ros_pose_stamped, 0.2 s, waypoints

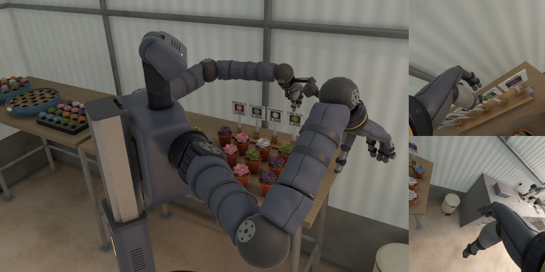R 364 -450 389, 0 0 -100, 100 0 0, 96, tips 15 -12 123, 21 106 124, 4 106 125, -13 107 122, -28 104 102. L 679 150 214, 8 5 -100, -84 -53 -10, 16, tips 15 -31 124, 23 -62 125, 6 -62 125, -10 -40 66, -21 -39 59. Base. Camera -246 -939 875, 36 79 -49, 89 -44 -6
right_pose: {position: {x: 0.3639, y: -0.4504, z: 0.3893}, orientation: {x: -0.707, y: -0.707, z: 0.000, w: 0.000}}
right_gripper: {position: 0.0960}
right_thumb: {thumb_x: 0.0149, thumb_y: -0.0121, thumb_z: 0.1231}
right_index: {index_x: 0.0211, index_y: 0.1057, index_z: 0.1242}
right_middle: {middle_x: 0.0040, middle_y: 0.1063, middle_z: 0.1253}
right_ring: {ring_x: -0.0125, ring_y: 0.1067, ring_z: 0.1216}
right_little: {little_x: -0.0282, little_y: 0.1044, little_z: 0.1022}
left_pose: {position: {x: 0.6794, y: 0.1502, z: 0.2140}, orientation: {x: -0.873, y: 0.485, z: -0.024, w: 0.042}}
left_gripper: {position: 0.0159}
left_thumb: {thumb_x: 0.0150, thumb_y: -0.0313, thumb_z: 0.1244}
left_index: {index_x: 0.0234, index_y: -0.0622, index_z: 0.1253}
left_middle: {middle_x: 0.0065, middle_y: -0.0622, middle_z: 0.1250}
left_ring: {ring_x: -0.0097, ring_y: -0.0399, ring_z: 0.0659}
left_little: {little_x: -0.0209, little_y: -0.0387, little_z: 0.0594}
base: {forward: 0.0000, left: 0.0000, turn_left: 0.000}

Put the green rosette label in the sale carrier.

right_pose: {position: {x: 0.3639, y: -0.4506, z: 0.3893}, orientation: {x: -0.707, y: -0.707, z: 0.000, w: 0.000}}
right_thumb: {thumb_x: 0.0149, thumb_y: -0.0120, thumb_z: 0.1231}
left_pose: {position: {x: 0.6785, y: 0.1500, z: 0.2009}, orientation: {x: -0.873, y: 0.485, z: -0.024, w: 0.042}}
left_gripper: {position: 0.0164}
left_thumb: {thumb_x: 0.0143, thumb_y: -0.0309, thumb_z: 0.1242}
left_middle: {middle_x: 0.0064, middle_y: -0.0620, middle_z: 0.1250}
left_ring: {ring_x: -0.0098, ring_y: -0.0400, ring_z: 0.0663}
left_little: {little_x: -0.0207, little_y: -0.0387, little_z: 0.0594}
base: {forward: 0.0001, left: 0.0000, turn_left: 0.000}
